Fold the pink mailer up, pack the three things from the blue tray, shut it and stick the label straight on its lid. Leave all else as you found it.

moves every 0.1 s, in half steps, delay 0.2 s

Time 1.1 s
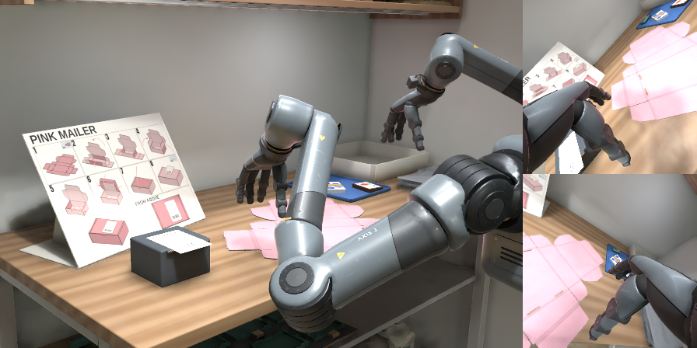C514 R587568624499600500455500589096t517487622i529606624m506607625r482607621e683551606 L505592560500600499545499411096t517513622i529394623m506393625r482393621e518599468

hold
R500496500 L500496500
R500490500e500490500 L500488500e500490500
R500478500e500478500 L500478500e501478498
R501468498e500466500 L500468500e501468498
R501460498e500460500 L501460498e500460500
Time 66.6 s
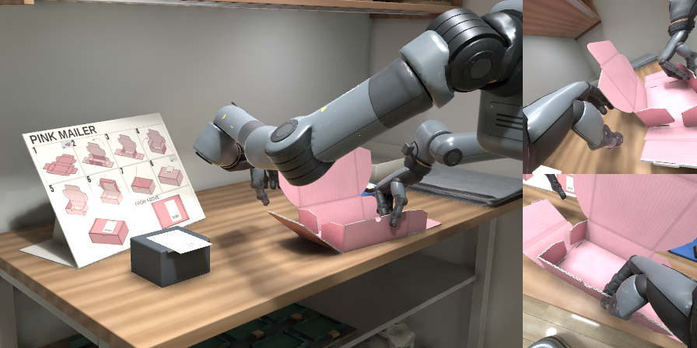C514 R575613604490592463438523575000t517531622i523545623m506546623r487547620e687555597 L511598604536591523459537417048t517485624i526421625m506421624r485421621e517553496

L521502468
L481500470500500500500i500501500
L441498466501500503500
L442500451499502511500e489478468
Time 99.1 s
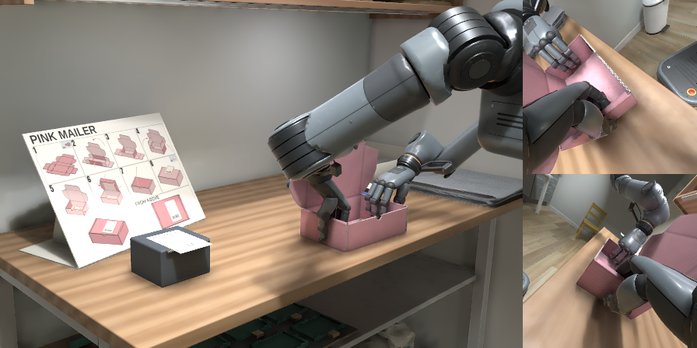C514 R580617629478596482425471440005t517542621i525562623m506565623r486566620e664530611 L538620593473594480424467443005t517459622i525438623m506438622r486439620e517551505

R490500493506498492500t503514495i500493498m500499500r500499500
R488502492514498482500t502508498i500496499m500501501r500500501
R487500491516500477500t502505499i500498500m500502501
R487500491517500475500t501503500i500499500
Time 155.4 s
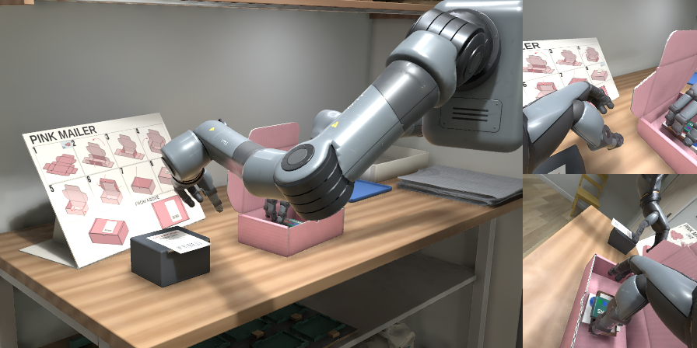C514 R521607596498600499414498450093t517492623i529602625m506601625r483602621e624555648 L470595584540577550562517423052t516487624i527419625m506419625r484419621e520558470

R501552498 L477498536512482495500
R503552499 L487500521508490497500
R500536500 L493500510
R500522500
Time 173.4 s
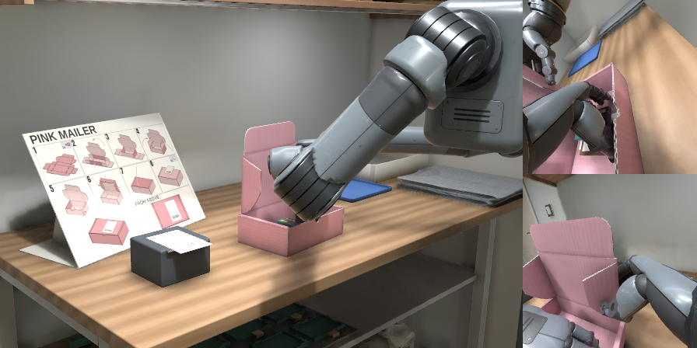C514 R519592631445570454423479560018t515525623i525558624m506560624r487556621e654566627 L527622602499600503464503407096t517514621i529394624m506392624r482393621e520563491

R497502501500508500500t502508499i499494499r500497500 Lm500503501
Rt502509499i499493499m500497500
R496502503497504501500t502510498i499492498m500497499r500497499
Rt502511497i499492497m500496499r500497499
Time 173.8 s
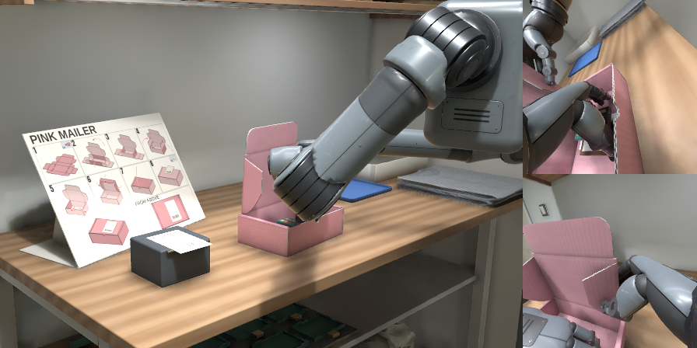C514 R519592630443570456425479563012t516527623i524556624m506556624r487553621e654569623 L527622602500600504464503407096t517513622i529394624m506392625r482393621e520563490

R497504505500502500500t502513497i499492497m500496499
Rt502513497i499492498r500498499 Lm500504501
R498502504t502513497i499492498m500497500r500498499
Rm500497500
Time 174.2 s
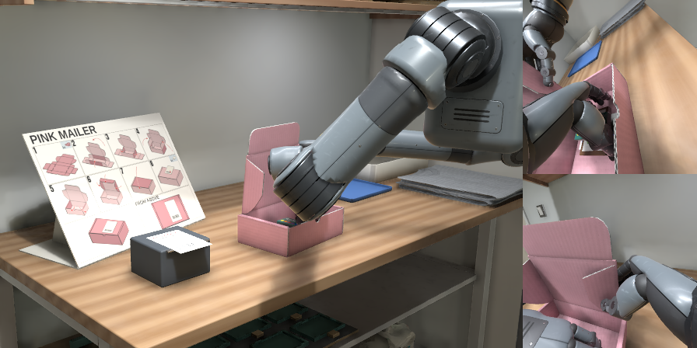C514 R519592630442569456426479564005t516531622i524552623m506553623r487551621e654570622 L527622602500600503464503407096t517513622i529394624m506392625r482393621e520563491

Rt500507498i500494498r500501500
Rt500504499i500496499m500499500
R500504504t500502500i500498500r500501500 L501524498
Rt500501500i500501500m500501500r500499500
Rt500500499m500502500r500501500 L499524497m500505502
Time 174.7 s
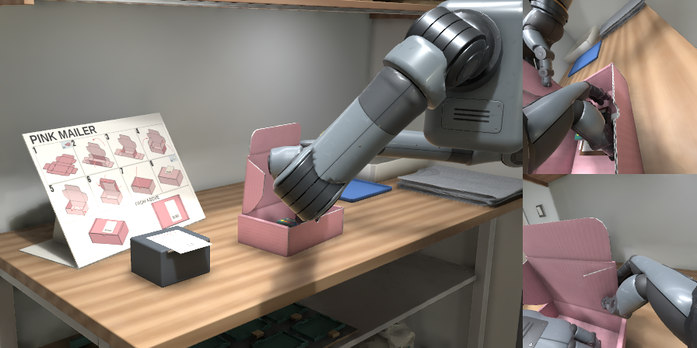C514 R519592630442569457426479564003t516531623i524551624m506551624r487551620e654570622 L527622602500600503464503407096t517513622i529394624m506392624r482393621e520563491

R498504504t500500499i500502499m500502499r500502500 Lt502486504
Rt500499499i500502499m500503499r500503500
Rt501498500i500503500m500504500r500504500
Rt501492500i502516500m500514500r499510500
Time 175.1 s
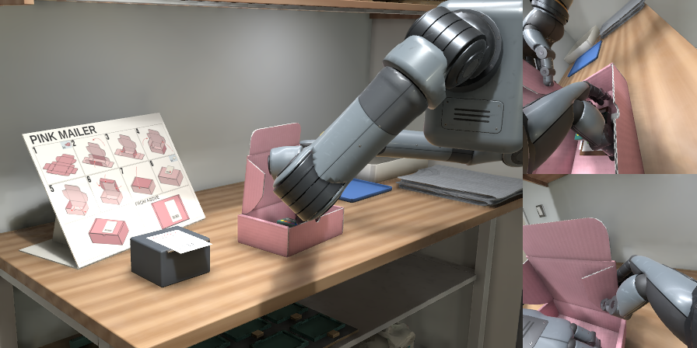C514 R519592630442569457426479564009t516528623i524554624m506553623r487552620e654569622 L527622602500600503464503407096t517513622i529394624m506392625r482393621e520563491

Rt501488501i502519500m500514501r499516501
Rt501488501i501515500m500512501
Rt501491500i500505500m500506501r499509500
Rr500504500 Lm500505501
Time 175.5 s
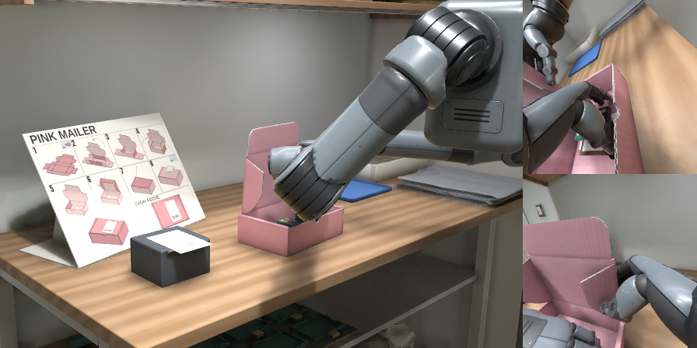C514 R520592631442569457426479564035t516518623i526572624m506568624r486567621e654569622 L527622602500600504464503407096t517513622i529394624m506392625r482393621e520563491

Ri500498500
R514502525496500494500t501499500
R537500555497500485500t502501500
R544502560496498478500t501503500
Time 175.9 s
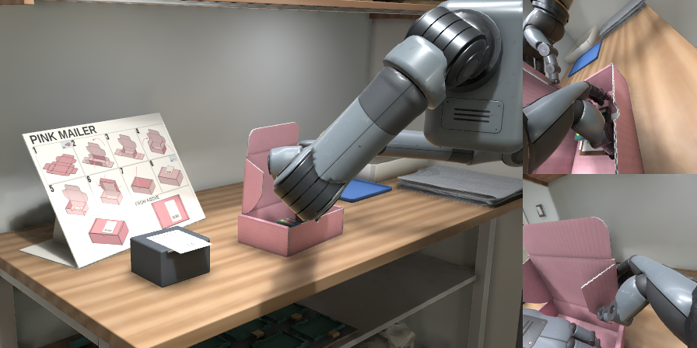C514 R520592631443569456426480564041t517513623i526571624m506570624r485571621e655568624 L527622602500600503464503407096t517513622i529394624m506392624r482393621e520563491

R532510548494492472500t500505500 Lm500506502
R513514527493488470500t499506500 L500504496
R502516514494486468500t499507500 L499474497
R499516506496486469500 L501446503m500505501
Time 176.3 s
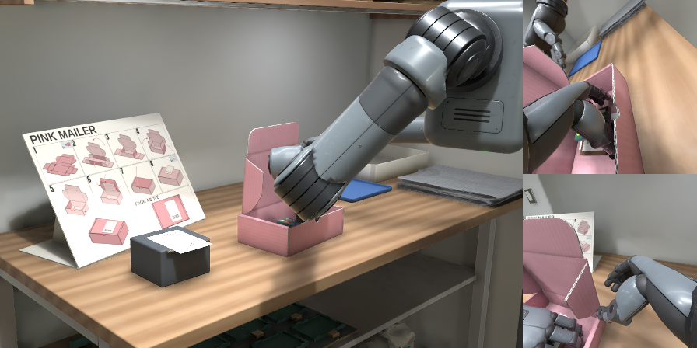C514 R529593642460577451421498561037t517517623i526571624m506570624r485571621e657554639 L527621601500600503464502407096t517510623i529394624m506393625r482393621e519563490

R499514502495484470500 L502428501502500501500t500503499m500498499
R498514499495484470500 L503424499t499511497m500496499
R496514498495484470500 L500428500t498512497m500495499
R497512501497488479500 L497452501500500500500m500497499
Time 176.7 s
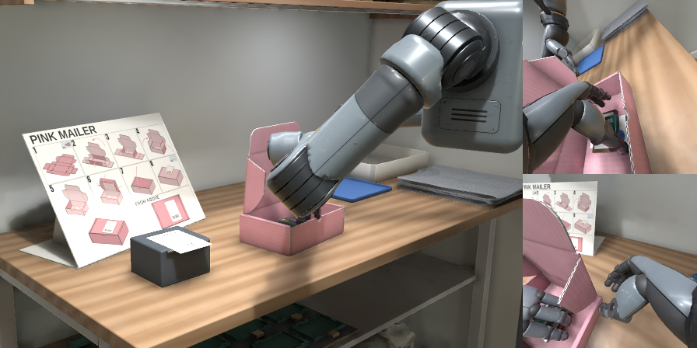C514 R529597642481581445417517553032t517522623i526571624m506570624r485571621e648546649 L527610602500600503464503407090t519502625i529394624m506397626r482393621e516560489

L498482499t499504499
hold
hold
R501500498
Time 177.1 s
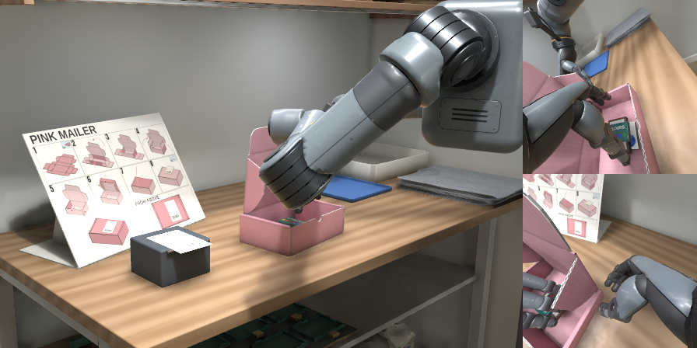C514 R529598642495582442416528546032t517522623i526571624m506570624r485571621e643545651 L527601602500600503464503407096t517512622i529394624m506393625r482393621e515558489

hold
L499502502
R500500496
hold
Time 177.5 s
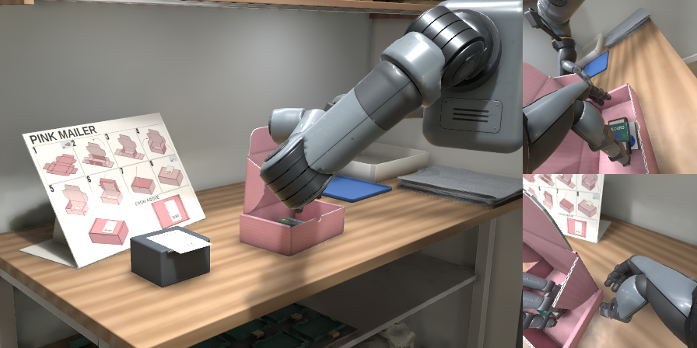C514 R529598642495582443416528547032t517522623i526571624m506570624r485571621e643545651 L527601602500600503464503407096t517513622i529394624m506393625r482393621e515558489

hold
L500502500
hold
hold
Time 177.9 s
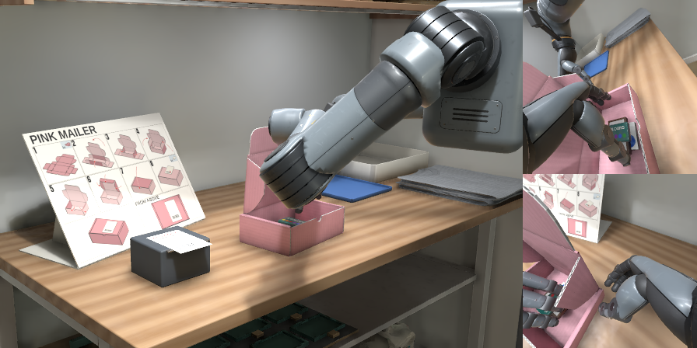C514 R529598641495582443416527547032t517522623i526571624m506570624r485571621e644545651 L527602602500600503464503407096t517513622i529394624m506393625r482393621e515558490

L501492494506484501500t500488502i499505501m500506500r500505500
L503484486513470500500t500483502i499511501m500511500r501511500
L505482482516464499500t500484501i499511501m500512500
L504482484514464498500t500489500i499512500m500512500r501510499
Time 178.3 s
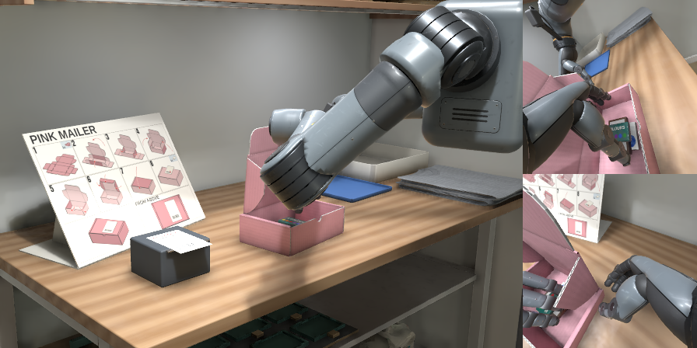C514 R529598642495582442416528547032t517522623i526571624m506570624r485571621e644545651 L527601601499600506472505404094t517507623i529397624m506396624r482396622e518561485

L503482486514464498500t500489500i499511500m500512500r501510499
L504482488513464500500t500486500i499511500m500512500r501511500
R496504498496502498500 L505482487513464500500t500484500i499511500m500512500r501512500
R491508495494502499500 L505480487515464501500t500488500i499511500m500512500r501512500
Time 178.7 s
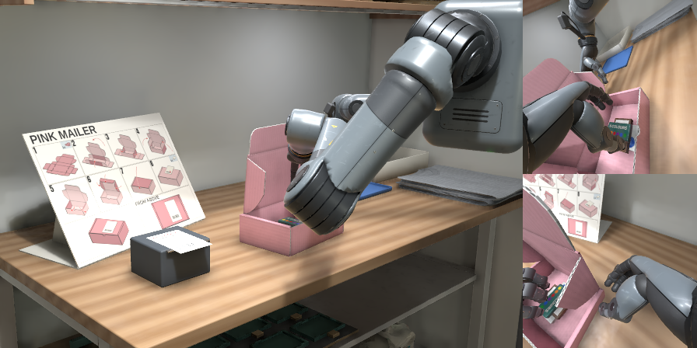C514 R529598641495582442416528547032t517522623i526571624m506570624r485571621e644545651 L528596598496598518502518402058t517489624i527414625m506413625r484412621e528568477

R488510494494502499500 L502478487513464500500t500491500i499512500m500512500r501512500
R488510492494502499500 L501472494511464501500t500499500i499511500m500512500r501512500
R489510495493502501500 L499460502508464502500t500498500i499506500m500505500r500505500
R489510495493502501500 L497446510504464502500t500501500i500501500r500505500
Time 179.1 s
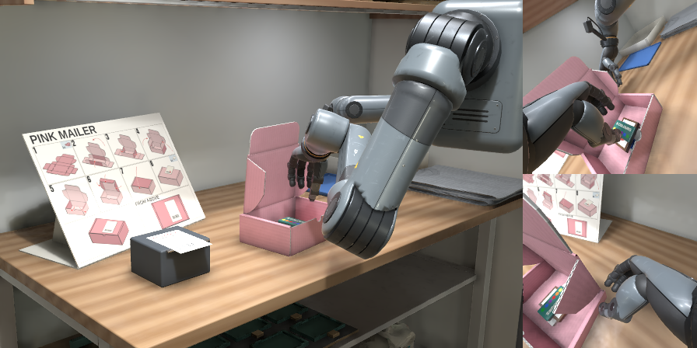C514 R527600640495579439417531546032t517522623i526571624m506570624r485571621e641547651 L528591596490596526529527408032t517476624i526428625m506428625r485426621e543576475

R489510495494502499500 L492428521497462501500t500493498i500504499m500501499r500503500
R489510495494502499500 L487412529495462502500t500498500i500502500m500502500r500502500
R490508497494502499500 L485404535492462503500t500495499i500504499m500502500r500501500e465490621
R492506498 L484406537490464502500t501489497i499507498m500503499e429462623
